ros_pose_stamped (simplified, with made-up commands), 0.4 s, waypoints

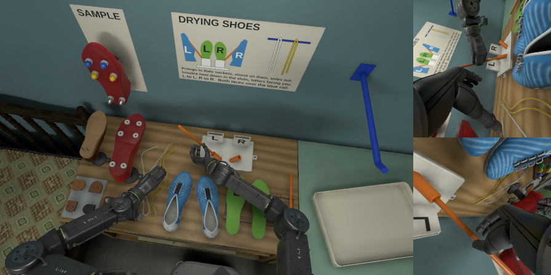R 636 106 918, 97 23 -12, -25 76 -60, 16, tips 11 22 105, 17 51 107, 0 51 104, -12 51 102, -24 49 92. L 475 274 901, 63 9 -77, -56 74 -37, 81, tips 13 10 103, 18 -89 104, 3 -89 105, -11 -90 102, -24 -88 86. Base. Camera 141 18 1953, 47 6 -88, 14 -99 1
right_pose: {position: {x: 0.6359, y: 0.1064, z: 0.9180}, orientation: {x: -0.321, y: 0.677, z: -0.139, w: 0.647}}
right_gripper: {position: 0.0162}
right_thumb: {thumb_x: 0.0109, thumb_y: 0.0220, thumb_z: 0.1045}
right_index: {index_x: 0.0166, index_y: 0.0506, index_z: 0.1068}
right_middle: {middle_x: 0.0003, middle_y: 0.0510, middle_z: 0.1042}
right_ring: {ring_x: -0.0118, ring_y: 0.0511, ring_z: 0.1022}
right_little: {little_x: -0.0240, little_y: 0.0485, little_z: 0.0918}
left_pose: {position: {x: 0.4746, y: 0.2738, z: 0.9014}, orientation: {x: -0.349, y: 0.873, z: -0.080, w: 0.331}}
left_gripper: {position: 0.0806}
left_thumb: {thumb_x: 0.0127, thumb_y: 0.0103, thumb_z: 0.1033}
left_index: {index_x: 0.0178, index_y: -0.0890, index_z: 0.1043}
left_middle: {middle_x: 0.0033, middle_y: -0.0895, middle_z: 0.1053}
left_ring: {ring_x: -0.0106, ring_y: -0.0901, ring_z: 0.1021}
left_little: {little_x: -0.0236, little_y: -0.0879, little_z: 0.0857}
base: {forward: 0.0000, left: 0.0000, turn_left: 0.000}

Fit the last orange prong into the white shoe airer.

right_pose: {position: {x: 0.5738, y: -0.0069, z: 0.8836}, orientation: {x: -0.272, y: 0.812, z: -0.039, w: 0.514}}
right_gripper: {position: 0.0277}
right_thumb: {thumb_x: 0.0123, thumb_y: 0.0188, thumb_z: 0.1045}
right_index: {index_x: 0.0178, index_y: 0.0596, index_z: 0.1049}
right_middle: {middle_x: 0.0027, middle_y: 0.0591, middle_z: 0.1052}
right_ring: {ring_x: -0.0109, ring_y: 0.0597, ring_z: 0.1023}
right_little: {little_x: -0.0228, little_y: 0.0617, little_z: 0.0919}
left_pose: {position: {x: 0.4746, y: 0.2734, z: 0.9013}, orientation: {x: -0.349, y: 0.873, z: -0.079, w: 0.331}}
base: {forward: 0.0000, left: 0.0002, turn_left: 0.001}
